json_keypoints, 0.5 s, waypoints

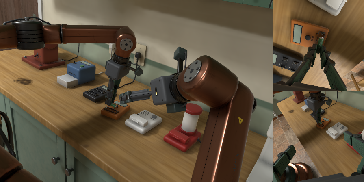R 509 -282 1154, 39 73 -56, 89 -46 1, 138. L 659 -6 976, -3 17 -98, -98 -20 0, 13. Camera -8 -619 1468, 73 53 -44, 63 -77 11
{"right": {"points": [462.7, -369.6, 1221.6, 438.6, -245.5, 1153.2, 579.2, -317.6, 1155.5]}, "left": {"points": [663.4, -26.7, 1094.7, 643.3, -9.4, 976.5, 675.2, -3.0, 976.5]}}

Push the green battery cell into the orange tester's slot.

{"right": {"points": [462.7, -369.2, 1221.7, 438.6, -245.2, 1153.3, 579.2, -317.3, 1155.6]}, "left": {"points": [663.7, -27.6, 1082.5, 649.8, -9.2, 964.3, 669.4, -5.2, 964.3]}}
